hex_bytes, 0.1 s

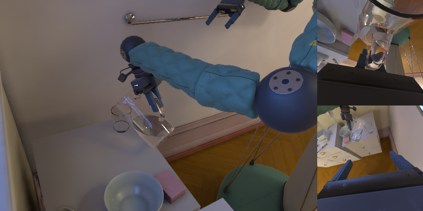R 287 308 1103, -57 66 -50, -52 18 83, 110. L 34 492 698, 43 87 -25, 51 -1 86, 21. Camera 684, 4 57 82, 100 -8 0

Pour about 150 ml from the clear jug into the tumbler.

8008008008008008000007EB86380A7E77CE7A2FF7
